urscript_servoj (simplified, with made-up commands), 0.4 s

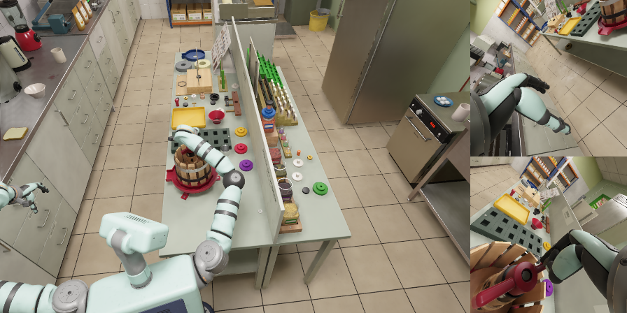R joints 107 62 -63 74 90 -110 100, 702 -303 277, 14 -9 -99, 83 -54 17, 0, tips 17 37 67, 15 38 104, 5 36 63. L joints 99 99 -44 103 136 -104 53, 495 339 342, 0 0 -100, -97 26 0, 78, tips 13 6 104, 18 -85 105, 3 -84 105. Torso joints 146. Base. Camera -276 -192 1221, 64 -21 -74, -30 -95 0
right: servoj([1.8711, 1.0749, -1.0939, 1.2949, 1.5679, -1.9210, 1.7412])
right: rq_move(255)
right: set_thumb([0.017, 0.037, 0.067])
right: set_index([0.015, 0.038, 0.104])
right: set_middle([0.005, 0.036, 0.063])
left: servoj([1.7360, 1.7322, -0.7655, 1.8000, 2.3701, -1.8149, 0.9301])
left: rq_move(8)
left: set_thumb([0.013, 0.006, 0.104])
left: set_index([0.018, -0.085, 0.105])
left: set_middle([0.003, -0.084, 0.105])
set_torso([0.146])
set_base([0.000, 0.000, 0.0000])

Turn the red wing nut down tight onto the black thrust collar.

right: servoj([1.9645, 1.1621, -1.0516, 1.3104, 1.7699, -2.0936, 1.7454])
right: set_thumb([0.018, 0.038, 0.068])
right: set_index([0.015, 0.038, 0.103])
right: set_middle([0.005, 0.036, 0.062])
left: servoj([1.7363, 1.7292, -0.7664, 1.7989, 2.3684, -1.8157, 0.9314])
left: set_index([0.018, -0.084, 0.105])
set_base([0.000, 0.000, 0.0004])
